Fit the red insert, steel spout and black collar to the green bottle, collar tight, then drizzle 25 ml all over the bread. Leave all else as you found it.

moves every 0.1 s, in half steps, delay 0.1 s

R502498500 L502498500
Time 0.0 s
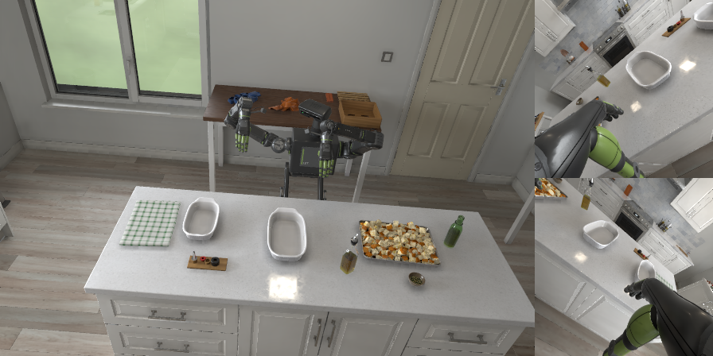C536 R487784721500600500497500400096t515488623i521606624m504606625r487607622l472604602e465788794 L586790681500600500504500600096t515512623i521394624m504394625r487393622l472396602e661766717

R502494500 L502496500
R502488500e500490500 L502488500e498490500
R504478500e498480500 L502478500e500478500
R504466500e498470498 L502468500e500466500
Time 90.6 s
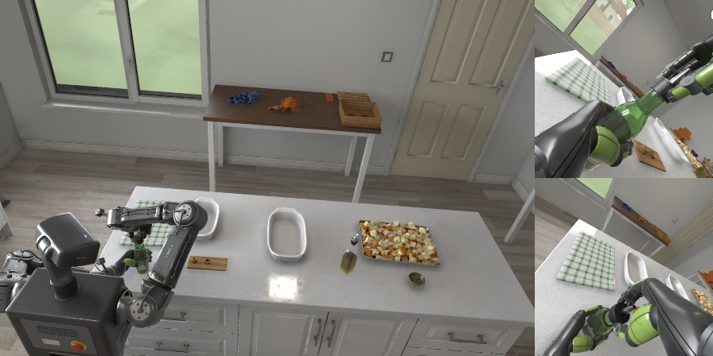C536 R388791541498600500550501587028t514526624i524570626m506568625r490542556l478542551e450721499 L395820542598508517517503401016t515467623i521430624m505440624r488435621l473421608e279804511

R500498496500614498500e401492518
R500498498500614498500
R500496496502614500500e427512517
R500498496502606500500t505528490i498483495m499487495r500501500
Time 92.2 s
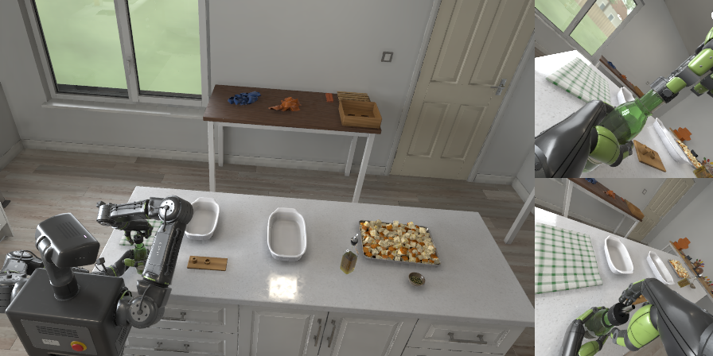C536 R387791541500600500565500576045t515517624i524577626m506576625r490541563l478540558e438717500 L395820542598508517517503401016t516467623i521430624m505440624r488435621l473421608e279804511

R500498498500404500500r500500502l501500501
R500498500500404500500r500500502
R502500500500404500500e591544476
R502500500500406500500t500505500i500494500m500495500l500499501
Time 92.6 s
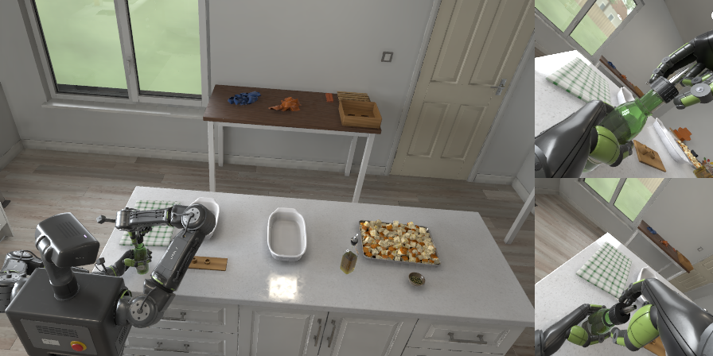C536 R387791541500600500499500600045t515517624i524577626m506576625r490540565l479540559e457722496 L395820542598508517517503401016t516467623i521430624m505440624r488435621l473421608e279804511

R500500498500410500500
R498498500500414502500i500494500m500495500
R498498502500438502500t500504500i500499500m500495500
R500498500500470502500m501500500
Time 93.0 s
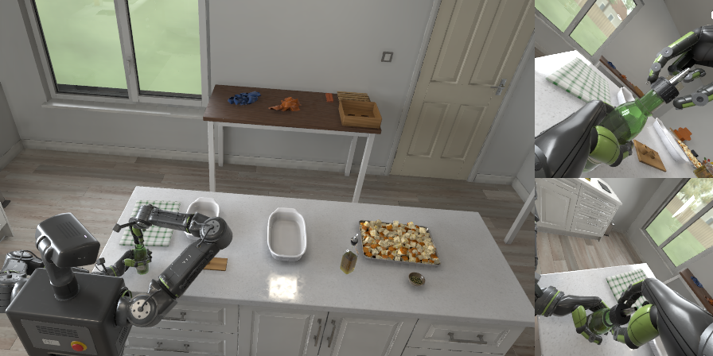C536 R387791541499600501439499579035t515521624i524571626m506571625r490540566l478539560e471732492 L395820542598508517517503401016t515467623i521430624m505440624r488435621l473421608e279804511

R500498498500492500500t500504500
Rt500506499i499494499m500496499l501500499
Rt501517496i498488498m499489497r500500497l501501498
R500498498500522500500t502527491i498483495m499484494l501500497e488480498
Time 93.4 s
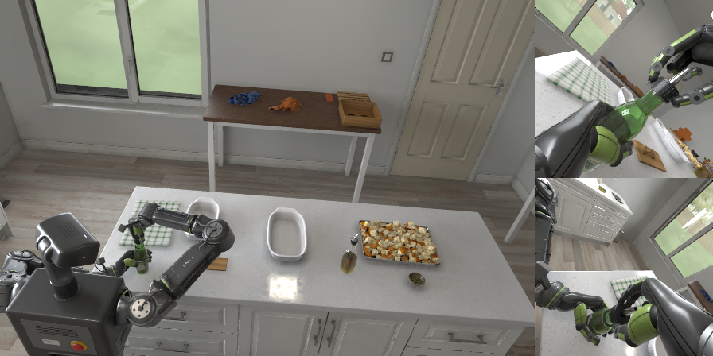C536 R387791542499600501434499575031t515524624i524571626m506570625r490540566l479539559e473735492 L395820542598508517517503401016t515467623i521430624m505440624r488435621l473421608e279804511

R500498496500556500500t503530489i498483495m500485494r500500497l501500497
R500498494500578500500t504532488i498482495m500483494r500500497l501500497e461470514
R500498496500592500500t505533487i498482494m500483493
R500498498500602500500i497481494m499482493r500500497l500500498
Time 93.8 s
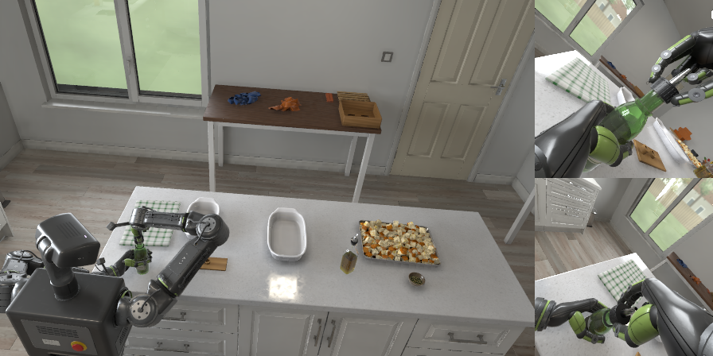C536 R388791541499600500471499596028t514526624i524569626m506569625r490540561l479539556e469729493 L395820542598508517517503401016t515467623i521430624m505440624r488435621l473421608e279804511

R500498496500608500500l500500498
R500498496500612500500r500501497l500500498e391460530 Li500509499m500505499r501506498l499502501
R500498496500616500500
R500498496500614500500t504533487r500501498l500501498e395486526
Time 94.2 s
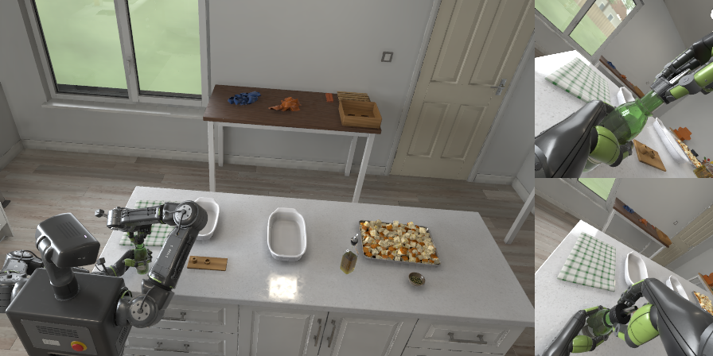C536 R388791541499600500549500587028t515526624i524569626m506568625r490541558l479539553e450721499 L395820542598508517517503401017t515467623i521430624m505440625r488435621l473421609e279804511

R500498496500612500500e401490516 Lm500506498r500505499l500501500
R500498496500612500500
R500498496500612500500r500501499l500501499e429516519
R500498496500610500500t503529490i498484495m500485494
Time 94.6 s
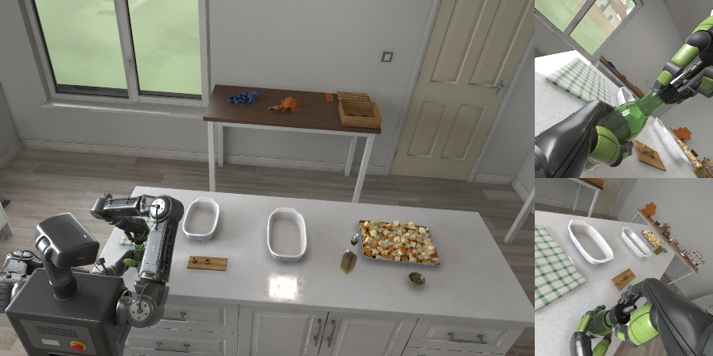C536 R387791540499600500598501522028t516525624i524569626m506568625r490541557l478540551e430719503 L395820541598508517517503401017t515467623i521430624m505440625r488435621l473420609e279804511

R500498498500574498500t501513497i499493498m500494498
R502498498500530500500t500499500i500501500m500501500r500499501l500499501
R504498496500504500500t500498500i500503500m500503500
R504498496500496500500t500496500i500505500m500505500
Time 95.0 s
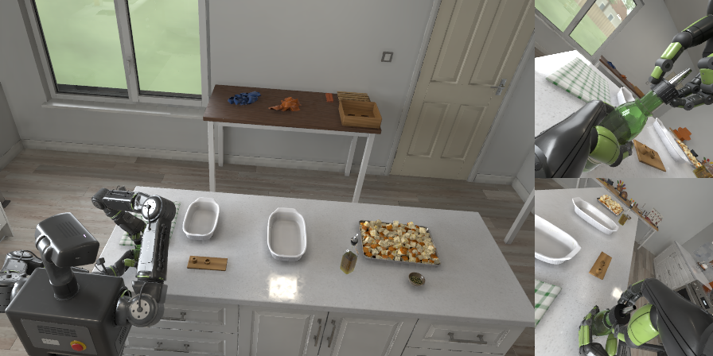C536 R387791541499600500598501478032t515523624i524570626m506569625r490541557l478540551e422723506 L395820541598508517517503401017t515467623i521430624m505440625r488435621l473420609e279804511

R502498498500466500500t500493500i500508500m500508500r500499502l501499502e497476484
R502498500500428500500t499493500i500505500m500505500r499501504l501499505e513460471
R502496498500408500500t499497500i500502500r500500505
R504498498500404500500e560490488
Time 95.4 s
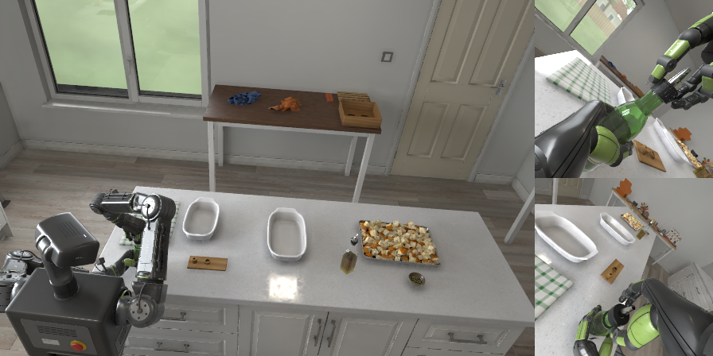C536 R387791541500600500599500513046t515516624i524577626m506576625r490541560l479539555e423718503 L394820542598508517517503401017t515467623i521430624m505440625r488435621l473420609e279804511

R504498500502402500500t500501500r500500502l500500502
R504498500502404500500t500501500r500500502l500500502
R502498498500406500500i500499500
R500498498500404500500r500500502l500500502e589512480
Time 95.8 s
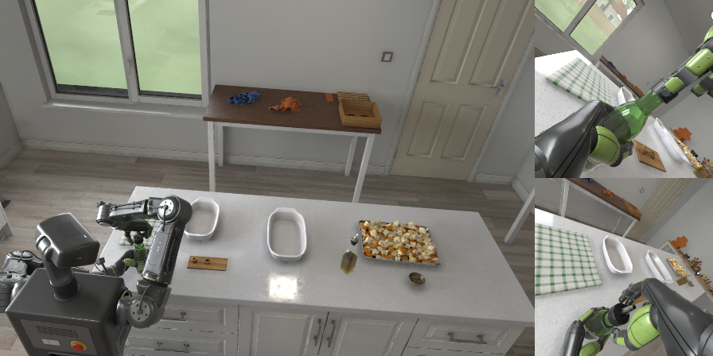C536 R387791541500600501566500575045t515517624i524577626m506576625r490541564l479539558e437717500 L395820542598508517517503401017t515467623i521430624m505440625r488435621l473420609e279804511

R500498500500404500500
R502498500500404500500r500500502e593532478
R502500500500406500500r500499501
R500500500500404500500t500504500i500496500m500497500
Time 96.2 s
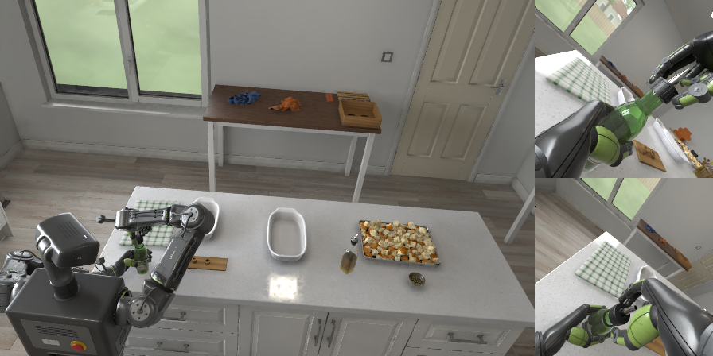C536 R387791541500600500501500600044t515517624i524576626m506576625r490541566l478539560e456721496 L395820542598508517517503401017t515467623i521430624m505440625r488435621l473420609e279804511

R500500498500408500500t500505500i500494500m500495500e569550481
R500498500500414502500t500505500i500494500
R500498500500436502500t500504500i500494500m500495500
R500498502500470502500t500504500i500499500m500495500
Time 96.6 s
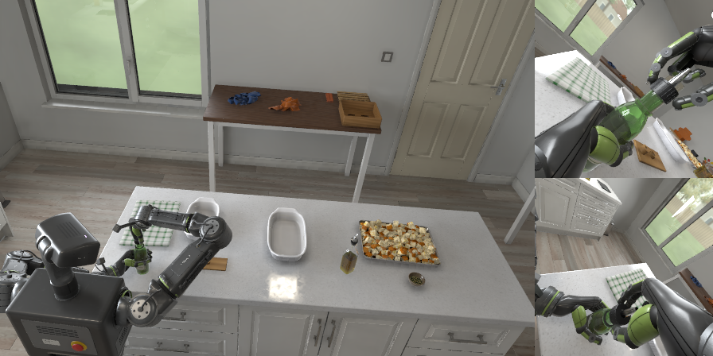C536 R387791542500600501440499580035t515522624i524571626m506571625r490540566l478539560e471731492 L395820542598508517517503401017t515467623i521430624m505440625r488435621l473420609e279804511

Rt500501500m500495500
Rt500506499i499495499m500498499
Rt501520495i498488497m500492497r500501498l501501498
Rt502526492i498485496m500489495r500500497
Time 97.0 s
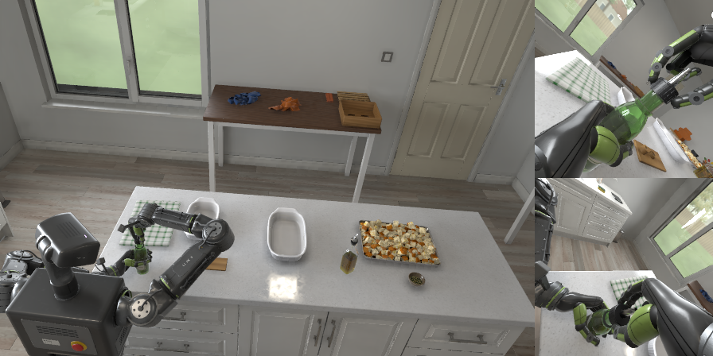C536 R387791542499600501434499575031t516523625i524569626m506569625r490540566l478539560e473734492 L395820542598508517517503401017t515467623i521430624m505440625r488435621l473420609e279804511

Rr500500497l501500497
R500498496500518500500t502526492i498485496m500488496r500500497l501500497
R500498496498550500500t501526492i498484496r500500497
R500498496498576500500t502527491m500487495r500500497l500500498e461468514
